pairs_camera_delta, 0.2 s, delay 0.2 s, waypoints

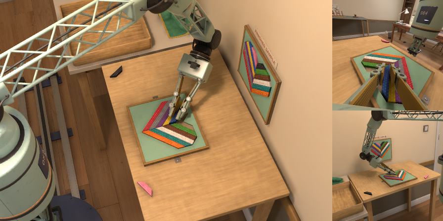R 42 11 1820, -39 92 0, -88 -37 30, 19. Camera 2343, -3 -58 -82

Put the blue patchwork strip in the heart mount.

position x=+0 y=-1 z=+1 rotation rx=-0.2 ry=+0.0 rz=+0.1 grip=+10
